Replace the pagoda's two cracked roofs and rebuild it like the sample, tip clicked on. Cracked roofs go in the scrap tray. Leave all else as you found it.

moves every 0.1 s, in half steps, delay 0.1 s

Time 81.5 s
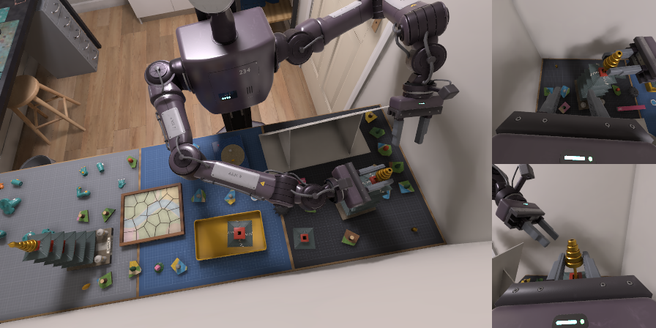C567 R581655306596501528528500404033e441654319 L598655327505576435400500493052e595628442

R481456495501504498500 L495498502500500500492
R468472488501510498500 L487498495500496500500
R457486484500514500500 L474496488502492501500
R453494483500516500500 L451492476508486501500e477414476
R451494482500516500500 L431490462510482502500e461384456
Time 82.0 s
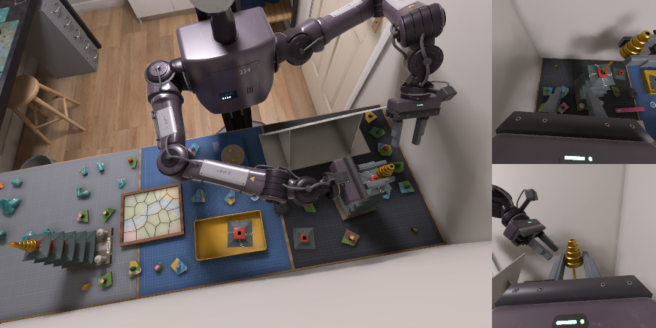C567 R575645304598500521521500402033e433650317 L595655326506576435401500490044e594624441

R449496483501516498500 L420492456510480502500e455390437
R451496482501516498500 L424494457510482502500e454408428
R455496483500516500500 L443496468508486501500e465438440
R455496483498516499500 L464498482504492501500
R455496483498516499500 L484498496501496503500
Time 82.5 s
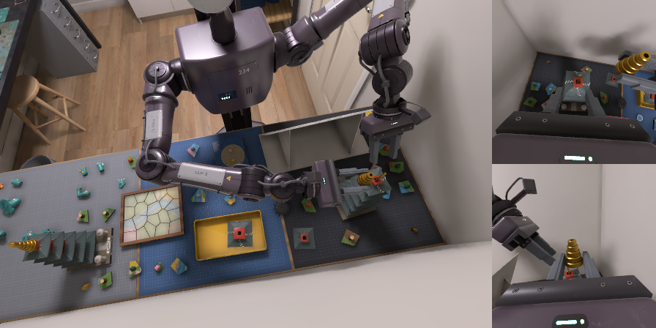C567 R560645297600500504504500400033e416652315 L576653314516583446404501473044e582597425

R456494486500516500500 L495496502
R466496489500512500500
R476498491500508500500
R487498495
hold
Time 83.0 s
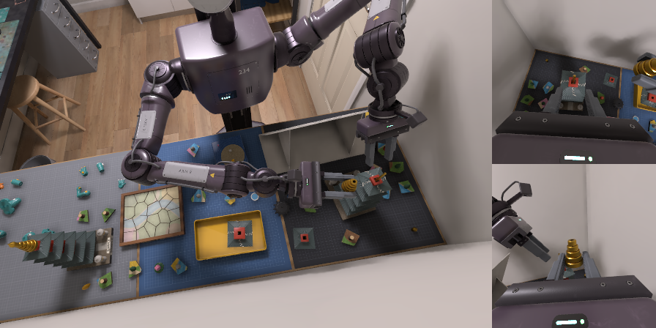C567 R552644294600500492492500400033e409652316 L575653314516583446404500472044e582596424

hold
hold
R497496503
hold
R497496503
R497496503
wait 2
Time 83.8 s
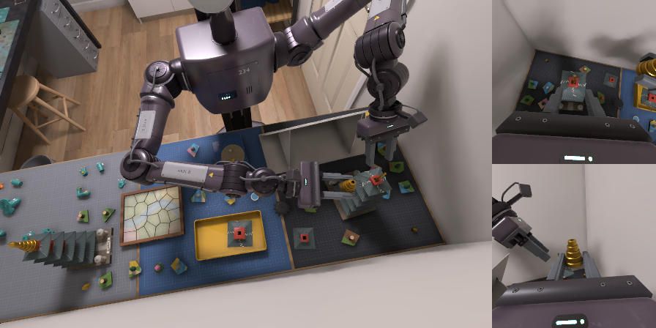C567 R552644294600500492492500400033e408652316 L575653313516583446404500472044e582597424

L499506497
L502516490
L504528482
L505538476
L505538476
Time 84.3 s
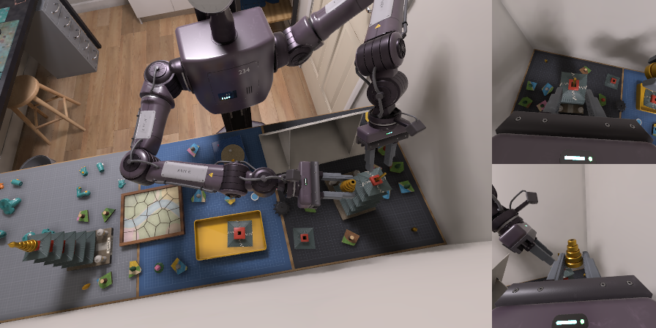C567 R552644294600500492492500400033e408652316 L576658310516583446404500472044e582597422

L504532478
L502524484
L502518490498500499460
L501512492498500499460
L500512494500500500460
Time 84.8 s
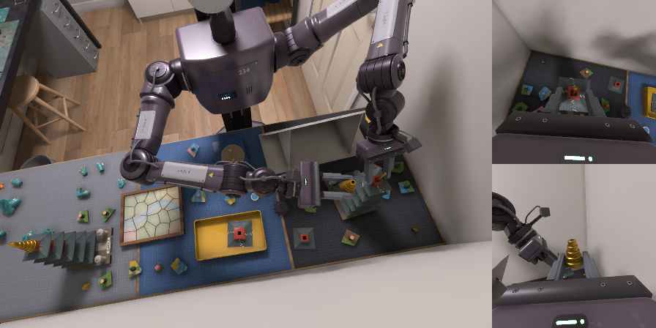C567 R552644294600500492492500400033e408652316 L578666305516583446404500472044e583598416

hold
hold
L497498503500500500463
hold
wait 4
L497490503
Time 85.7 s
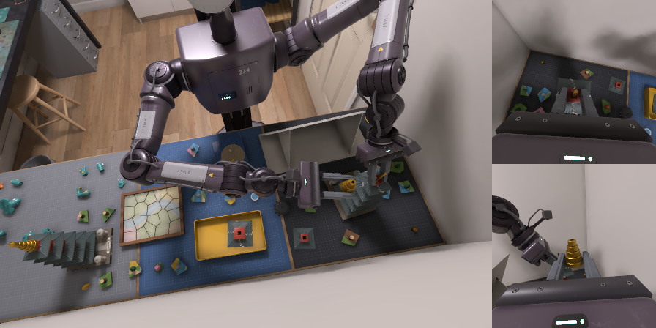C567 R552644294600500492492500400033e408652316 L578667304516583446404500472025e583598415

L497480503
L497464503
L497454503
L497440501
L497430501
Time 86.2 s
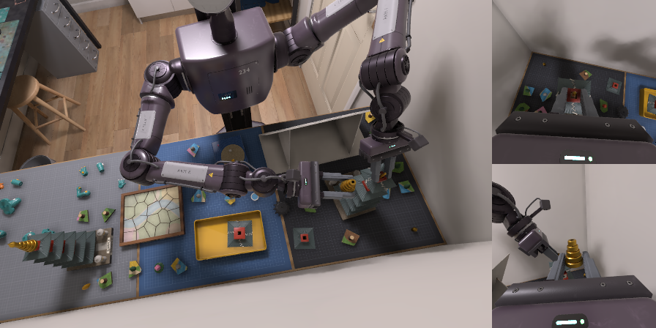C567 R552644294600500492492500400033e408652316 L578660304516583446404500472025e581596416

L499428502e484484496
L497434501e495496492
L497452501e498498489
L497472501
L497486501
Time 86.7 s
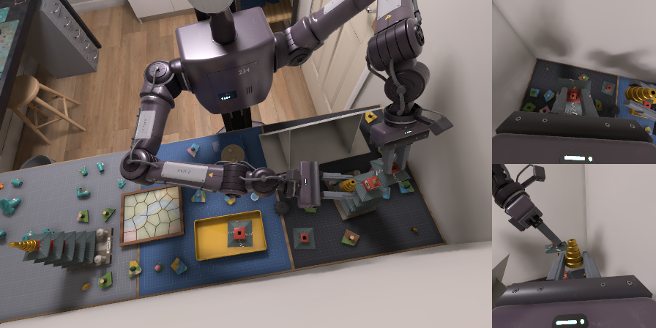C567 R552644294600500492492500400033e408652316 L578643304516583446404500472025e579593416

hold
hold
hold
B500498497
L497498503 B499492488
B498483474
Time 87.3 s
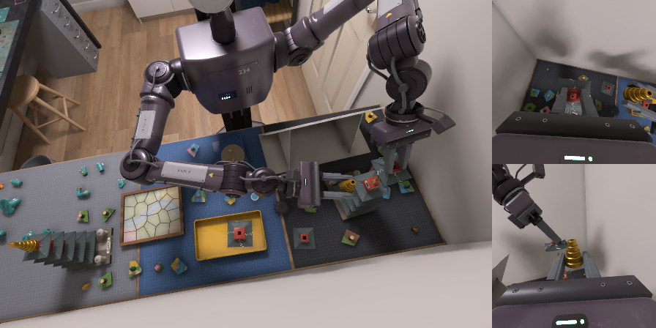C567 R551644293600500492492500400033e408652316 L578643304515583446404500472025e578593416

B497474461
B496467449
B495461440
B494457433
B493455429
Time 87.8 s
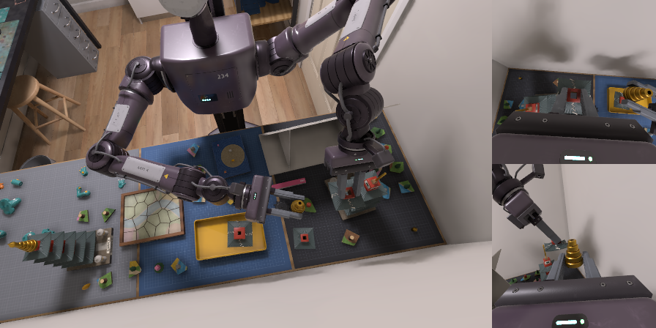C567 R514644280597500476476500403033e376652325 L542643286507583444401500488025e560592396

B492454427
B493454428
B494456431
B494459436
B495465445
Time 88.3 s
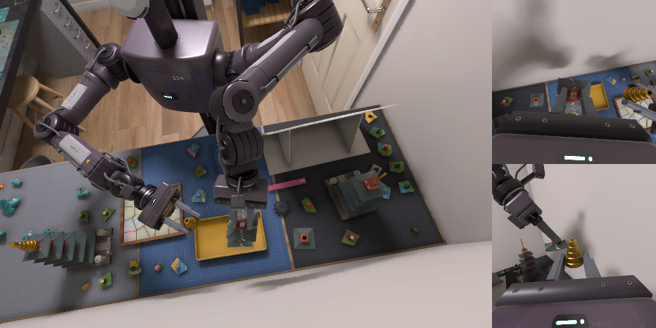C567 R442644272585500448448500415033e320652359 L470643269490583445402500518025e518593368

B496471455
B497479467
B498487480
hold
hold
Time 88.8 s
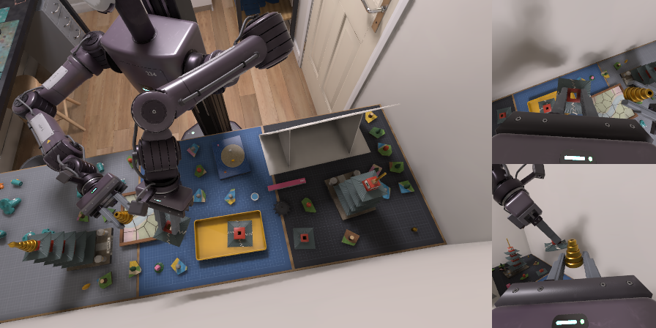C567 R410644276578500437437500422033e305652374 L438642270483583446405500531025e502593362

hold
hold
hold
L496498505
L499508504500498500500
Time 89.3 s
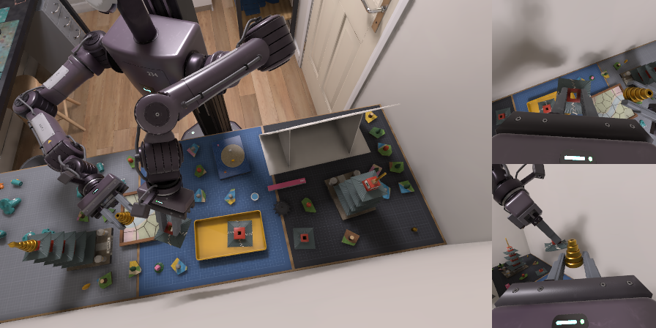C567 R411644275578500437437500422033e305652374 L439643269482583447405499531025e502593361

R501498503 L503524503500496500500
L508546503500494500500
L509566503500490500500
L511584504500488500500
L511592506498488499500
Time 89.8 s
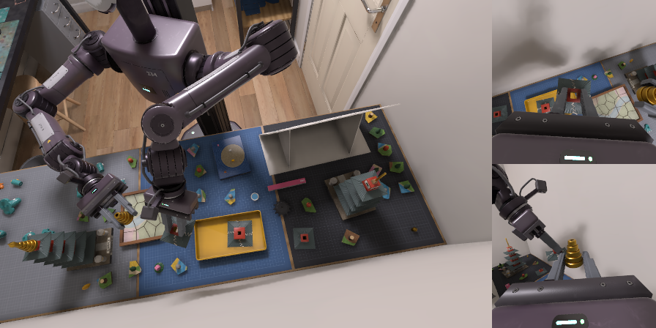C567 R411644275578500437437500422033e305652374 L440653269485583446403500526025e504595360

L511596506498488499500
L513596505500486500500
L513594505500486500500
L511594504500486500500e490526462
L511596504500486500500e487528459
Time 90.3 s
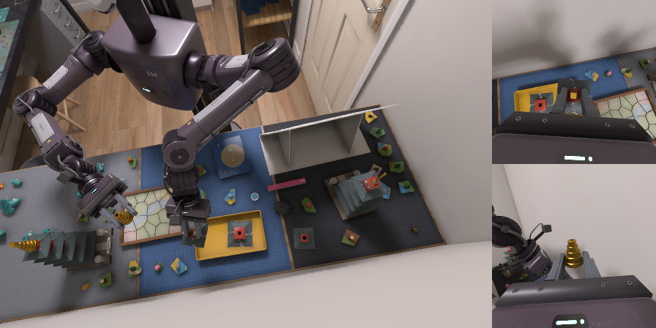C567 R411644275578500437437500422033e305652374 L444680269493583444401500513025e505602353

L513594505498486499500
L512588507498488499500
L509580505500492500500
L505570504500494500500
L501560503
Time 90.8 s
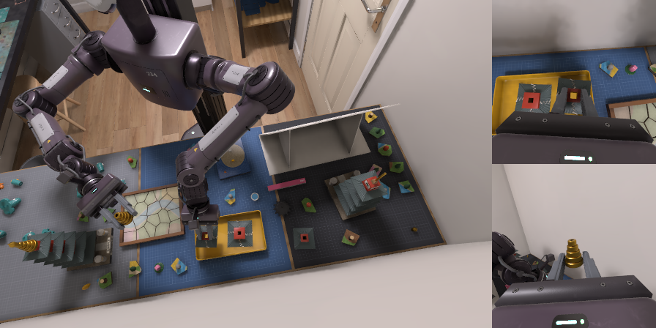C567 R411644275578500437437500422033e305652374 L447706270499583444400500501025e501608343

L499544504
L499530504500500500515
L499520502
L499512502
L499504502
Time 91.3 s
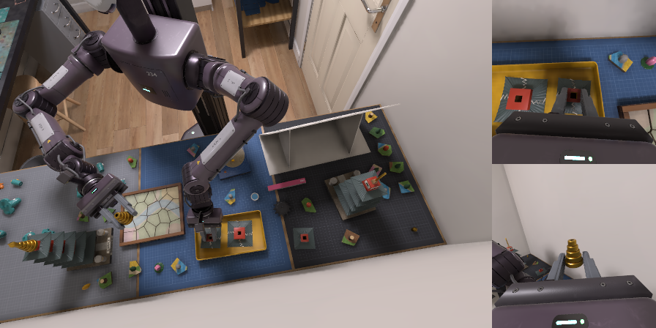C567 R411644275578500437437500422033e305652374 L447718270500583444400500500025e498613338

hold
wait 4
L501496503
hold
hold
L499498502
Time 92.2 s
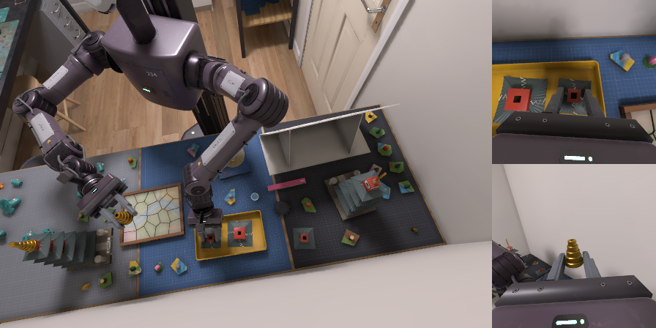C567 R411644275578500437437500422033e305652374 L447719270500583444400500500040e498613338

hold
L499490502
L499478502
L499464504
L499450504
L499432502
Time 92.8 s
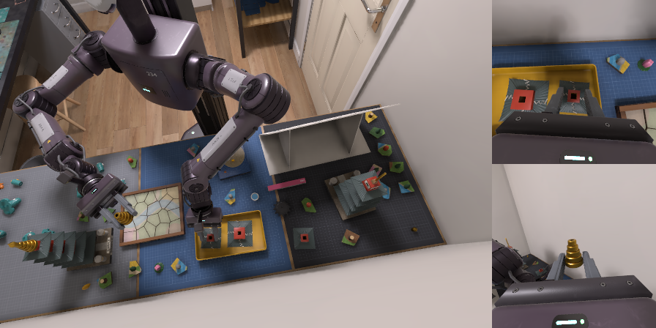C567 R411644275578500437437500422033e305652374 L447711270500583444400500500040e500610341

L499416502
L509416503500500500512
L528432504
L556458504503500499500
L582484503504498500500e559536537
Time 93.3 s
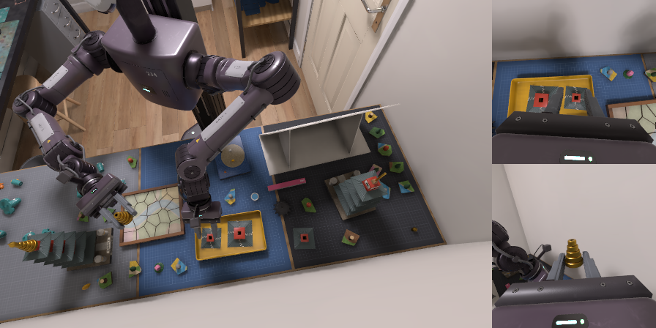C567 R411644275578500437437500422033e305652374 L452694270500583444400500500040e505606349

L599504504e569556543
L607514505503498499500
L606514507503498499500
L602514506504498500500e542544548
L602514506e521506546
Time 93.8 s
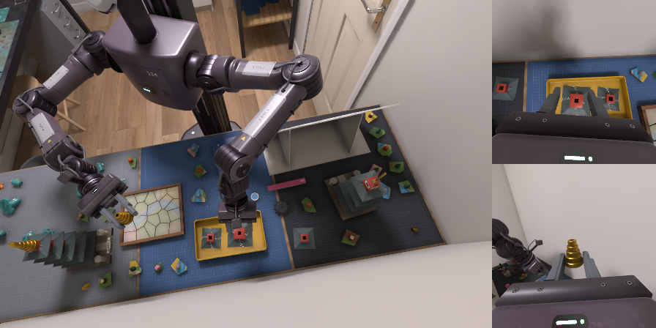C567 R411644275578500437437500422033e305652374 L479696271500585447400500499052e524622363

L606512507503498499500
L610516509505498498500e499468536
L610516509e495470526
L609516506504498500500e498482518
L607516505
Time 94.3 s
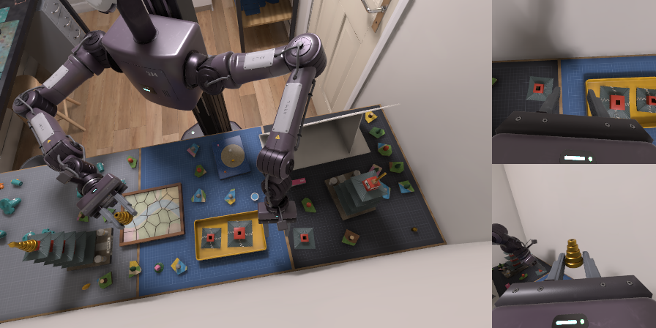C567 R411644275578500437437500422033e304652374 L509701272501587450400500498052e527617375

L590526504503500499500
L565540498503500499500
L538548495
L517538494500498500500
L503524497
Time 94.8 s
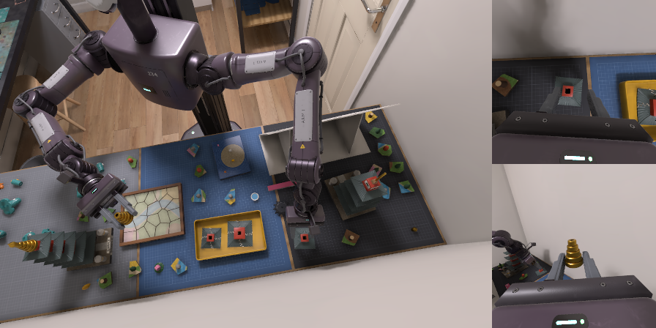C567 R411644275578500437437500422033e305652374 L528712270501588453400500497052e528620374

hold
L499498504
hold
hold
L504506500
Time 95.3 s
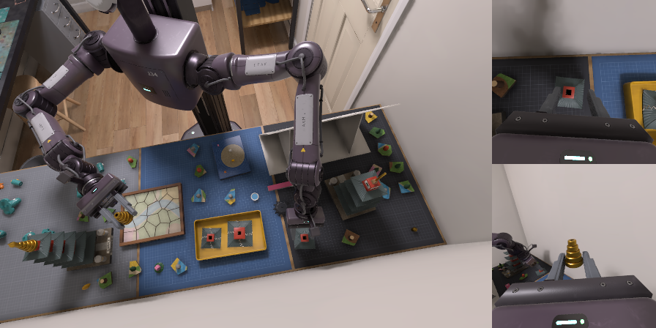C567 R411644275578500437437500422033e304652374 L528713270502588453400500497052e528621373

L511514498500502500500
L511518500
L508520501500502500460
L506518502500500500460
L501514503500500500460
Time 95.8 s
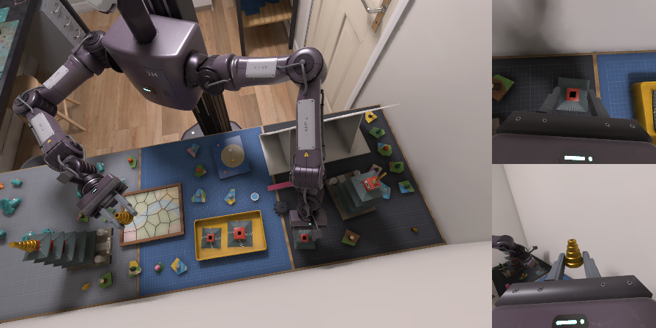C567 R411644275578500437437500422033e305652374 L531718269501588453400500498052e528624371

L499506502
L499500502
L499496504498500499463
hold
hold
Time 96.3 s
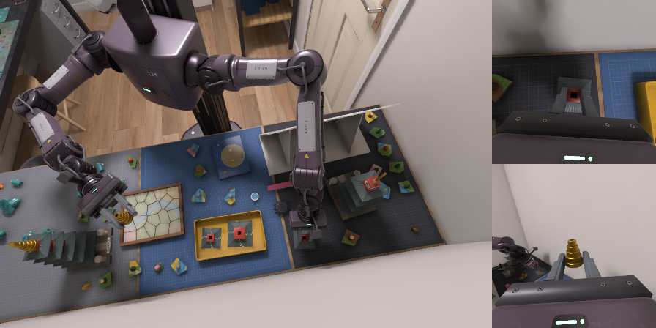C567 R411644275578500437437500422033e304652374 L531720269501588453400500498025e528625371

L497498501
hold
hold
hold
L499486504
L499470504
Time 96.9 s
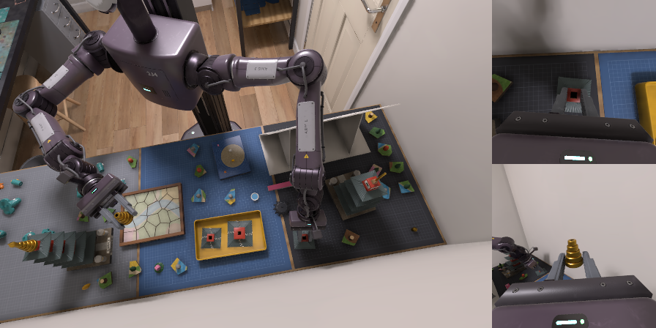C567 R411644275578500437437500422033e304652374 L531720269501588453400500498025e528625371

L499450504
L499436504
L499414502
L499400504
L493394506500502500500
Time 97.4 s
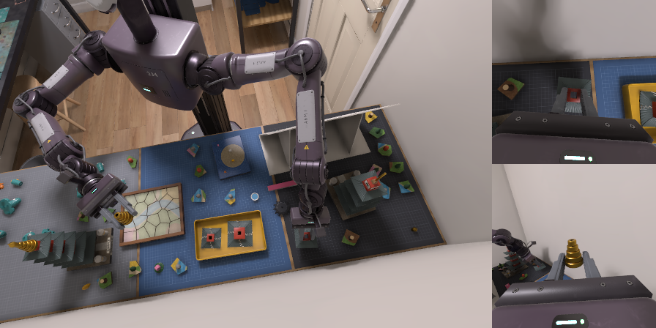C567 R411644275578500437437500422033e304652374 L531702269501588452400500498025e526616376

L482396508500506500500
L460408517502514501500
L437420526500522500500
L422426531500528500500
L417432533500530500500
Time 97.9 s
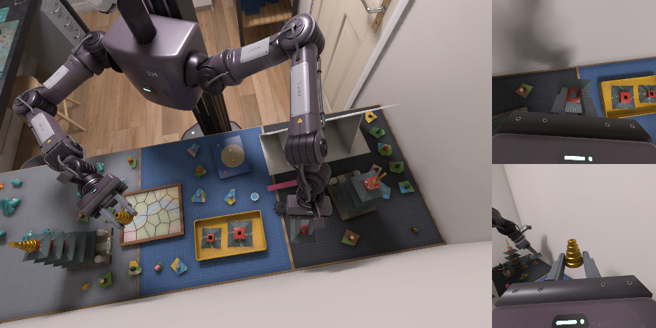C567 R411644275578500437437500422033e305652374 L523679272496588453400500508025e523607382

L415434533500530500500
L415436533500530500500
L415434535502530501500
L415434535502530501500
L415434535500530500500e489486507
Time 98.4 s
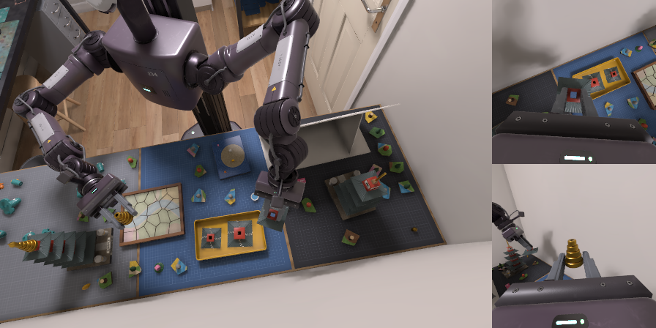C567 R411644275578500437437500422033e305652374 L497659282482588457408501539025e518599390

L415434535499530502500e500498496
L417434535499530502500e494494493
L419436534500530500500e490488488
L422440531502528501500e490488481
L430446527502524501500e485484484
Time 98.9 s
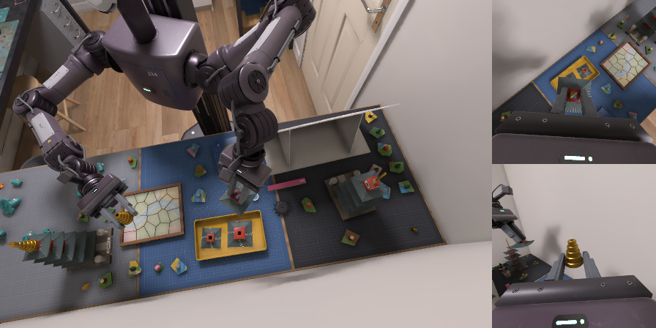C567 R411644275578500437437500422033e305652374 L477643290472588462421501561025e516597390

L451462522500518500500
L471476515499512502500
L486486508e500502487
hold
hold
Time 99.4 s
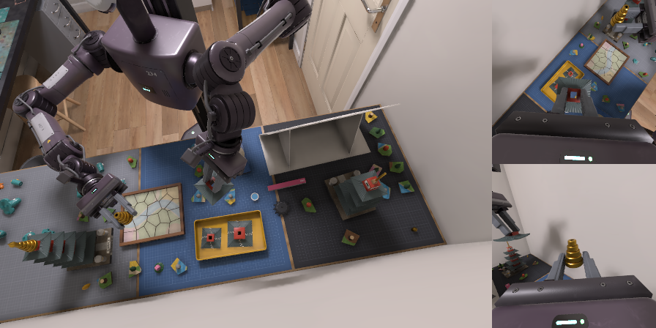C567 R411644275578500437437500422033e305652374 L465634294466588467431500572025e514595388

hold
hold
hold
L499500504
L498500506
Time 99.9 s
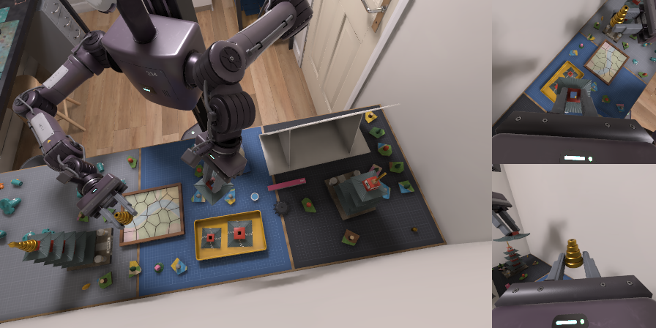C567 R411644275578500437437500422033e305652374 L465634294466588467430500572025e514595388

hold
hold
hold
B500503504
B502510513
B504519526
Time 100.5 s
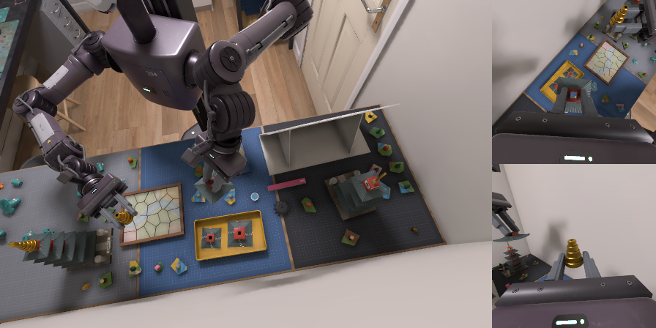C567 R411644275578500438438500422033e305652374 L465634295466588467430500572025e515595388

B506529540
B507538552
B508544560
B508549567
B508552571
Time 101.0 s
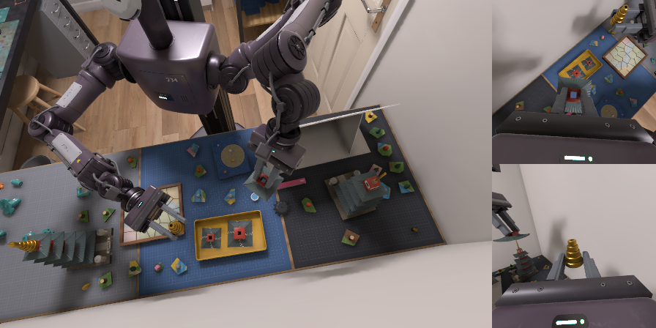C567 R459644268589500454454500411033e340652341 L508635297473588461418500557025e542595401

B508552572
B508551571
B508548567
B508543559
B507536550
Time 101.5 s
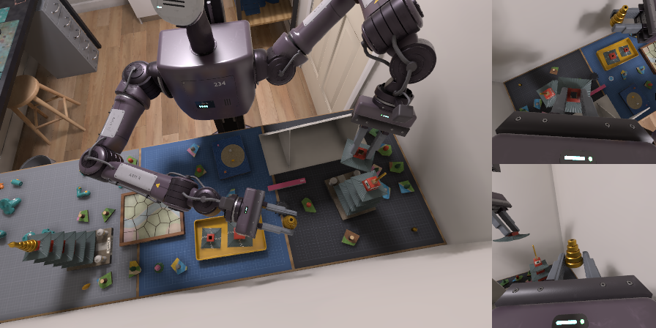C567 R526644274598500479479500402033e390652314 L566635316484588455406499533025e570595424

B505528539
L491496501501500498500 B503519527
L493496502 B502509513
hold
hold
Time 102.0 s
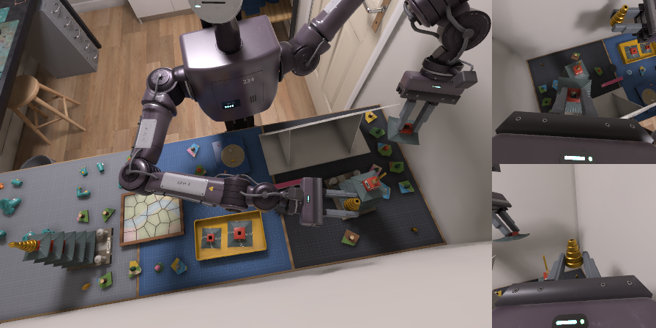C567 R552644282599500490490500401033e408652308 L587635328489588454403500523025e577595433

hold
hold
hold
hold
hold
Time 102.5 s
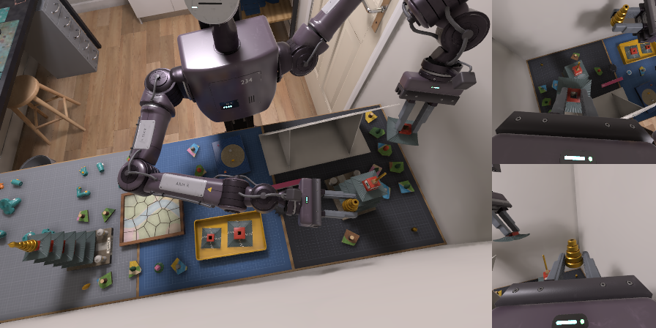C567 R551644282599500490490500401033e408652307 L586635327489588454403500523025e577595433

hold
hold
L495500496500496500500
L494504487500490500500
L488508474500482500500
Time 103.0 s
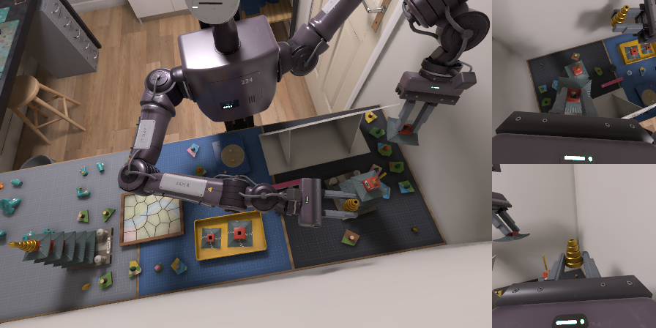C567 R551644282599500490490500401033e409652307 L586635326490588454402500521025e577595432

L482512461498474499500
L479516452498468499500
L477518447500466500500
L477518447500466500500e504486437
L478516449498466499500e506492436
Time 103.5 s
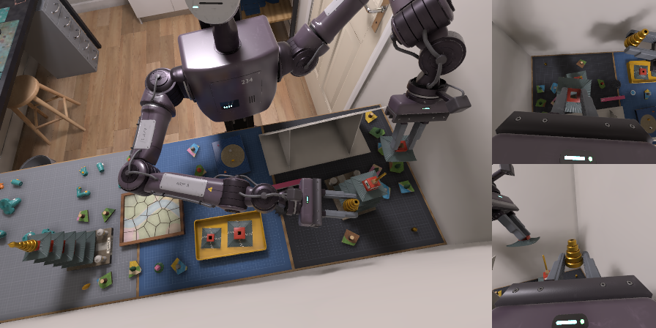C567 R551644282599500490490500401033e408652307 L581639313503589454400500493025e578592420

L483514460498470499500e504494444
L485514471498478499500e503498452
L489518483500488500500e505502468
L494518493500494500500
L497512501
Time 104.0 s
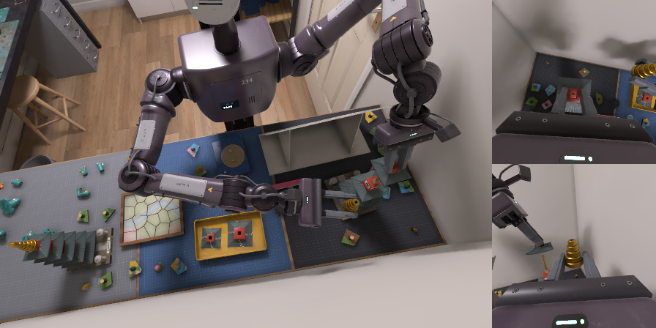C567 R551644282599500490490500401033e409652307 L578644304513588455404500473025e579591411

hold
L497504503
L497512501
L497518501
L497522501
